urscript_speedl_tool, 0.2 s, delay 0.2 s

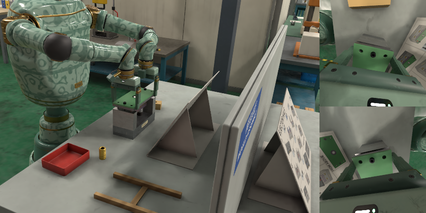R -114 538 1214, 0 100 -1, -91 1 41, 100. L -42 540 1374, 0 100 0, 91 0 -41, 100. Base. Camera 687, 2 41 91, 100 -5 0

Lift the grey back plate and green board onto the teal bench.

speedl(in_tool([-0.003, -0.003, -0.029, 0.00, 0.00, 0.00]), a=5) # right
rq_move(70) # right
speedl(in_tool([0.002, 0.002, -0.034, 0.00, 0.00, 0.00]), a=5) # left
rq_move(70) # left
set_base([0.000, 0.000, 0.00])
